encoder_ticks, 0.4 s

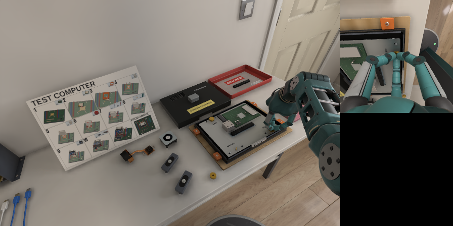R joints -4 -5 94 10 -50 164, 411 34 49, 0 0 -100, -96 -27 0, 3, tips 0 -11 153, 8 5 152, -8 5 152. Torso joints 829. Base. Camera -113 183 559, 65 36 -67, 37 -92 -13
2008,1988,3118,2160,1480,3917,3,0,-11,153,8,5,152,-8,5,152,829,0,0,2048

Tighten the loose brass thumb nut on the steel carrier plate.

2067,2005,3116,2365,1363,3565,7,0,-11,153,10,6,153,-11,6,153,829,0,0,2048
